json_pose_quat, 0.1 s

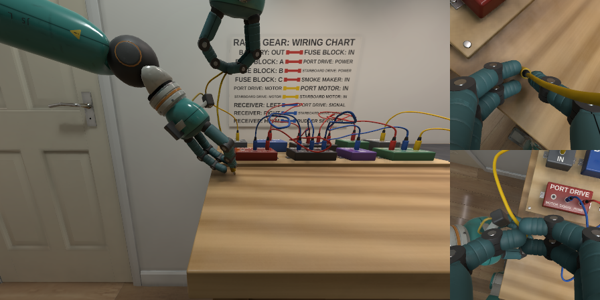R 518 -5 209, 39 14 -91, 27 -96 -3, 0, tips 0 -8 129, 12 3 130, -12 3 130. L 491 -4 31, 15 -64 -76, -75 -57 34, 6, tips 0 12 146, 12 -12 147, -12 -11 147. Base. Head 0 13. Camera 190 0 124, 98 0 -22, 0 -100 0
{"right": {"position": [0.518, -0.005, 0.209], "rotation": [0.043, -0.968, -0.131, -0.209], "gripper": 0.000, "thumb": [0.000, -0.008, 0.129], "index": [0.012, 0.003, 0.130], "middle": [-0.012, 0.003, 0.130]}, "left": {"position": [0.491, -0.004, 0.031], "rotation": [0.283, 0.863, -0.365, 0.205], "gripper": 0.006, "thumb": [0.000, 0.012, 0.146], "index": [0.012, -0.012, 0.147], "middle": [-0.012, -0.011, 0.147]}, "base": [0.000, 0.000, 0.000], "head": [0.000, 0.219]}

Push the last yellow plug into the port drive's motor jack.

{"right": {"thumb": [0.000, -0.003, 0.127], "index": [0.012, 0.001, 0.129], "middle": [-0.012, -0.001, 0.129]}, "left": {"gripper": 0.001, "thumb": [0.000, 0.011, 0.146], "index": [0.012, -0.011, 0.147], "middle": [-0.012, -0.006, 0.147]}}
